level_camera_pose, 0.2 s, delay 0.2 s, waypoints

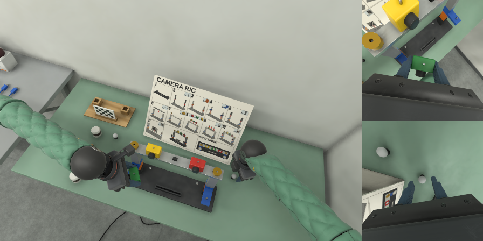R 304 924 355, 0 100 0, 21 0 -98, 44. L -99 772 279, 48 86 16, 32 0 -95, 49. Base. Camera 978, 6 83 55, 100 -8 0
R576731339500600500521500402044 L475693320548586516532500405049 B500500500

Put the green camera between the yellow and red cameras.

L482677323540586530560500420038
